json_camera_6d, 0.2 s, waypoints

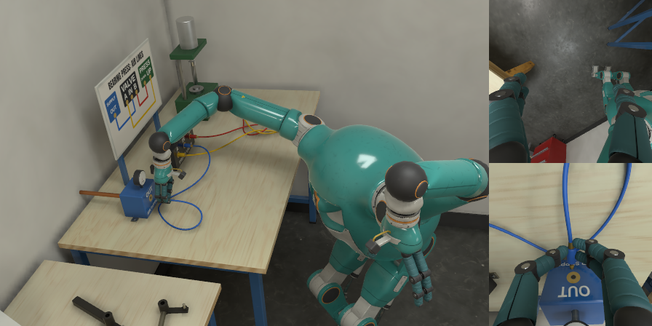R -276 123 1838, 1 81 58, -27 57 -78, 7, tips 0 -12 144, 12 11 146, -12 14 146. L 309 225 1048, 10 82 56, -47 -46 75, 126, tips 0 75 145, 12 -74 147, -12 -74 147. Base. Camera 1989, -10 -82 -56
{"right": {"position": [-0.276, 0.123, 1.838], "rotation": [0.962, 0.149, -0.228, -0.272, 0.566, -0.778], "gripper": 0.007, "thumb": [0.000, -0.012, 0.144], "index": [0.012, 0.011, 0.146], "middle": [-0.012, 0.014, 0.146]}, "left": {"position": [0.309, 0.225, 1.048], "rotation": [-0.876, 0.338, -0.343, -0.472, -0.460, 0.753], "gripper": 0.126, "thumb": [0.000, 0.075, 0.145], "index": [0.012, -0.074, 0.147], "middle": [-0.012, -0.074, 0.147]}, "base": [0.000, 0.000, 0.000]}

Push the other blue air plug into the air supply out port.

{"right": {"position": [-0.285, 0.121, 1.838], "rotation": [0.967, 0.139, -0.214, -0.255, 0.567, -0.783], "gripper": 0.000, "thumb": [0.000, 0.013, 0.130], "index": [0.012, -0.009, 0.137], "middle": [-0.012, -0.007, 0.137]}, "left": {"position": [0.309, 0.225, 1.048], "rotation": [-0.876, 0.338, -0.343, -0.472, -0.460, 0.752], "gripper": 0.126, "thumb": [0.000, 0.075, 0.145], "index": [0.012, -0.074, 0.147], "middle": [-0.012, -0.074, 0.147]}, "base": [0.000, 0.000, 0.000]}
